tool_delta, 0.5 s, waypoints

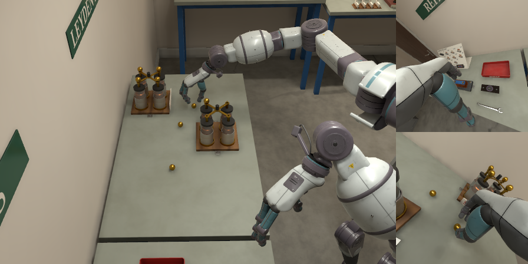R -35 1189 1640, -1 100 0, -100 -1 -7, 32, tips 21 32 153, 30 84 155, 5 85 154. L 193 842 637, 0 100 0, 79 0 62, 119, tips 22 14 152, 30 -130 154, 6 -130 154. Base. Camera 1243, -1 65 76, 100 1 0

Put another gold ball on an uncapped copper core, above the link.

R500499532500500500501t500500500i500500500m500499501 L500500500 B500500500
